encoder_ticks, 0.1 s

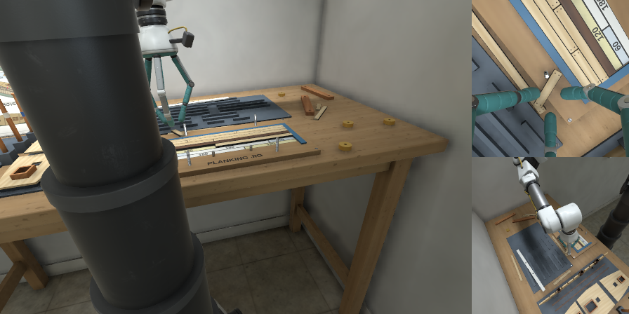R joints 44 51 -76 113 -119 82 146, 320 -158 871, -10 2 -100, -8 100 3, 29, tips 0 -21 199, 18 11 199, -18 10 199. Torso joints 528. Base. Camera -243 -2 1070, 75 -44 -49, -53 -85 -6
2550,2632,1187,3331,693,2983,3704,29,0,-21,199,18,11,199,-18,10,199,528,0,0,2048

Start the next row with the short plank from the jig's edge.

2542,2630,1184,3325,679,2974,3710,29,0,-21,199,18,11,199,-18,10,200,528,0,0,2048
